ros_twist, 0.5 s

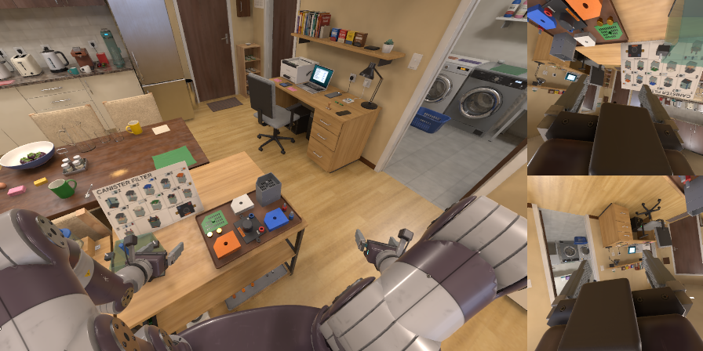R 299 -425 1081, 78 -34 -53, 41 91 0, 94. L 380 267 1054, 79 -14 -60, 15 99 -4, 94. Base. Camera 24 -15 1686, 72 -10 -69, -14 -99 0

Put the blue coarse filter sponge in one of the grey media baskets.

right_twist: {linear: {x: -0.004, y: 0.002, z: 0.002}, angular: {x: 0.00, y: 0.00, z: 0.00}}
right_gripper: {position: 0.094}
left_twist: {linear: {x: -0.005, y: 0.002, z: 0.001}, angular: {x: 0.00, y: 0.00, z: 0.00}}
left_gripper: {position: 0.094}
cmd_vel: {linear: {x: 0.025, y: -0.023}, angular: {z: -0.138}}
